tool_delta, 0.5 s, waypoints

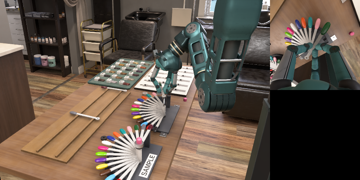R 113 400 878, -13 99 3, 99 13 3, 8, tips 0 -16 152, 9 5 150, -9 5 150. Base. Camera 1401, 0 42 91, 100 0 0

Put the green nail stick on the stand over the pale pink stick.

R501500502500500500492t500508496i497497497m504496497 B500500500
